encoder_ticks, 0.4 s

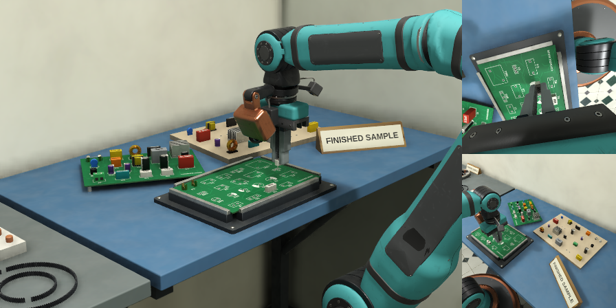R joints 10 -35 135 0 79 -94, 303 -44 77, 0 -1 -100, -100 10 -1, 9. Base. Camera -585 1161 601, 61 -72 -33, -77 -64 -1
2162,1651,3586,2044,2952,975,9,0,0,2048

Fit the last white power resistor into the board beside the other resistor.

2132,1615,3612,2048,2967,1000,6,0,0,2048
